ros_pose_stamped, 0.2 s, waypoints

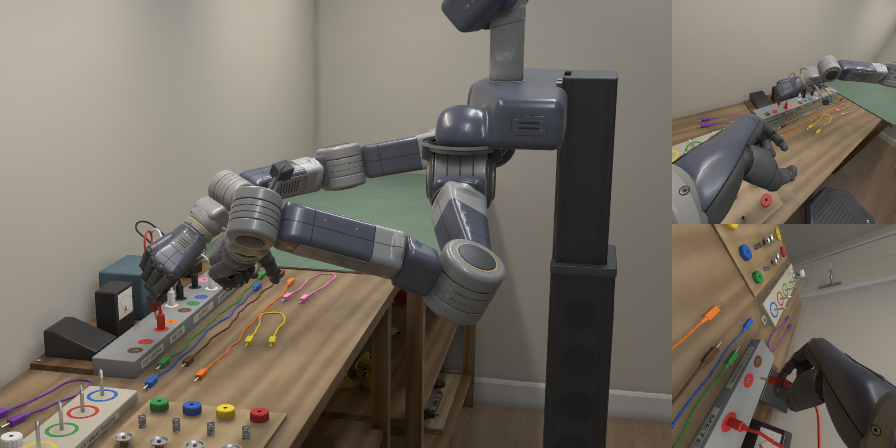R 629 218 120, 57 -8 -82, 12 99 -2, 0, tips 15 36 123, 16 57 124, 7 45 63, -10 43 56, -22 42 51. L 357 420 240, -24 -67 -70, -94 34 0, 13, tips 15 -27 125, 15 -67 125, 6 -43 74, -10 -40 66, -21 -39 59. Base. Camera -113 1830 681, 24 -94 -24, -97 -24 0
right_pose: {position: {x: 0.6288, y: 0.2183, z: 0.1199}, orientation: {x: 0.054, y: 0.952, z: -0.027, w: 0.301}}
right_gripper: {position: 0.0000}
right_thumb: {thumb_x: 0.0154, thumb_y: 0.0363, thumb_z: 0.1233}
right_index: {index_x: 0.0161, index_y: 0.0570, index_z: 0.1240}
right_middle: {middle_x: 0.0067, middle_y: 0.0453, middle_z: 0.0625}
right_ring: {ring_x: -0.0100, ring_y: 0.0432, ring_z: 0.0556}
right_little: {little_x: -0.0218, little_y: 0.0418, little_z: 0.0508}
left_pose: {position: {x: 0.3569, y: 0.4198, z: 0.2404}, orientation: {x: 0.530, y: -0.756, z: 0.222, w: 0.314}}
left_gripper: {position: 0.0135}
left_thumb: {thumb_x: 0.0152, thumb_y: -0.0267, thumb_z: 0.1247}
left_index: {index_x: 0.0154, index_y: -0.0670, index_z: 0.1250}
left_middle: {middle_x: 0.0062, middle_y: -0.0433, middle_z: 0.0745}
left_ring: {ring_x: -0.0097, ring_y: -0.0404, ring_z: 0.0659}
left_little: {little_x: -0.0214, little_y: -0.0390, little_z: 0.0594}
base: {forward: 0.0000, left: 0.0000, turn_left: 0.000}

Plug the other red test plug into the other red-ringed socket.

right_pose: {position: {x: 0.6451, y: 0.2178, z: 0.0988}, orientation: {x: 0.039, y: 0.935, z: -0.026, w: 0.352}}
right_thumb: {thumb_x: 0.0184, thumb_y: 0.0622, thumb_z: 0.1123}
right_index: {index_x: 0.0210, index_y: 0.0320, index_z: 0.1121}
right_middle: {middle_x: 0.0067, middle_y: 0.0446, middle_z: 0.0626}
right_ring: {ring_x: -0.0104, ring_y: 0.0429, ring_z: 0.0557}
right_little: {little_x: -0.0214, little_y: 0.0418, little_z: 0.0508}
left_pose: {position: {x: 0.3568, y: 0.4197, z: 0.2405}, orientation: {x: 0.530, y: -0.756, z: 0.222, w: 0.314}}
left_gripper: {position: 0.0132}
left_thumb: {thumb_x: 0.0158, thumb_y: -0.0268, thumb_z: 0.1243}
left_index: {index_x: 0.0153, index_y: -0.0670, index_z: 0.1250}
left_middle: {middle_x: 0.0057, middle_y: -0.0429, middle_z: 0.0739}
left_ring: {ring_x: -0.0098, ring_y: -0.0406, ring_z: 0.0651}
left_little: {little_x: -0.0216, little_y: -0.0391, little_z: 0.0595}
base: {forward: 0.0000, left: -0.0001, turn_left: 0.000}
